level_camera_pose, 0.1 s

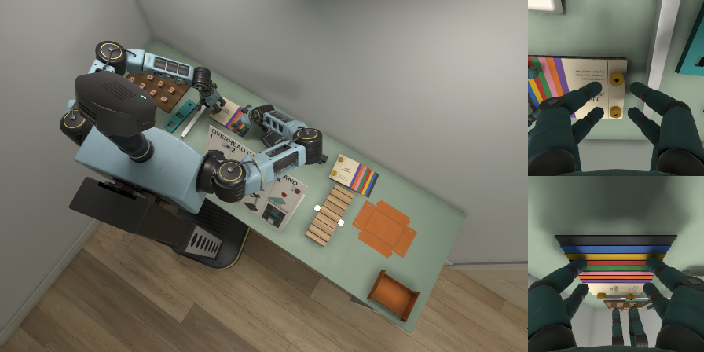R -125 1219 648, -48 82 32, -54 0 -84, 69, tips 18 -42 131, 19 43 131, -19 44 131, -19 -44 131. L -245 1185 704, 4 100 7, -84 0 54, 32, tips 19 24 131, 19 -24 131, -19 -24 131, -19 24 131. Base. Camera 2009, -2 95 30, 100 2 0
R469805412452582532446500416069t500500500i500500500m500500500r500500500 L439796426504600507416500554032t500500500i500500500m500500500r500500500 B500500500

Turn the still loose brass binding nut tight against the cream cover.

R469806412451582531446500416073t501498500i500502500 L438801427502600508402501522032i500499500
